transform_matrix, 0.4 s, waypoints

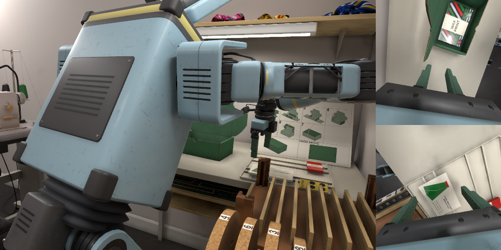R 426 -257 98, 14 4 -99, 99 -7 13, 108. L 557 238 223, 2 -19 -98, -99 -15 1, 35. Base. Camera -471 -528 335, 82 55 -17, 56 -83 5
right matrix: 0.064 0.988 0.137 0.426 0.996 -0.071 0.044 -0.257 0.054 0.134 -0.990 0.098; gripper: 0.108
left matrix: 0.153 -0.988 0.020 0.557 -0.970 -0.154 -0.190 0.238 0.191 0.010 -0.981 0.223; gripper: 0.035
base: 0.000 0.000 0.000

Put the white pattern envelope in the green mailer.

right matrix: -0.154 0.982 0.110 0.428 0.988 0.153 0.018 -0.302 0.001 0.111 -0.994 0.060
left matrix: 0.050 -0.999 0.002 0.563 -0.979 -0.049 -0.197 0.240 0.196 0.007 -0.980 0.228
